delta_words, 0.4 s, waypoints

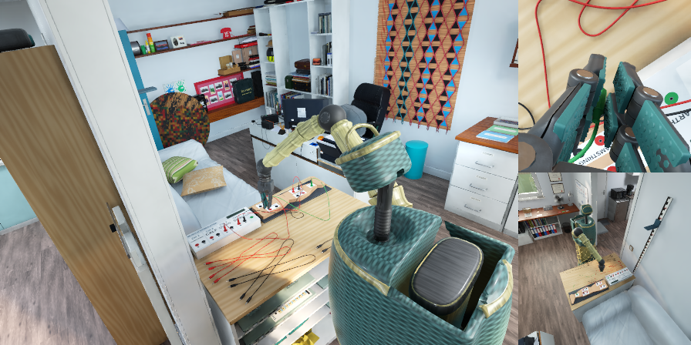R -81 956 1360, -5 99 -15, -95 0 31, 11. Base. Camera 1954, -6 48 88, 99 13 0

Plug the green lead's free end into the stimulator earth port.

R left 70 down 7 away 39 tipaway 15 ccw 8 tipright 4 close 11 B500500500
